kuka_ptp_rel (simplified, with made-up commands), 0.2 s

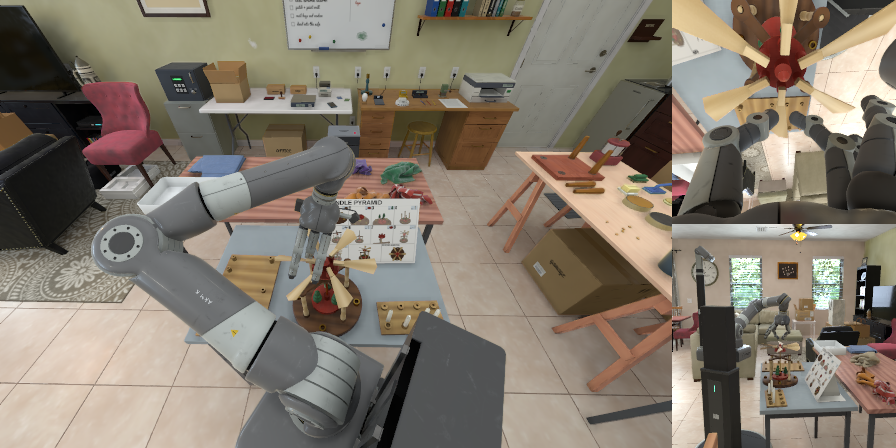R joints -8 68 -116 127 4 142 66, 264 -272 328, 18 18 -97, -41 91 9, 13, tips 0 -19 175, 30 106 170, 0 17 178, -30 106 170. Torso joints 750. Base. Head -61 44. Camera -20 85 863, 35 -62 -70, -87 -49 0

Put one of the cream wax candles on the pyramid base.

PTP_REL {A1 -0.48, A2 -1.46, A3 -0.95, A4 -1.01, A5 -1.63, A6 0.34, A7 0.58}
GRIP(15.4)
SET_thumb({thumb_x 0.0, thumb_y -0.6, thumb_z 1.0})
SET_index({index_x 0.0, index_y 5.0, index_z -3.7})
SET_ring({ring_x 0.0, ring_y 6.2, ring_z -4.3})
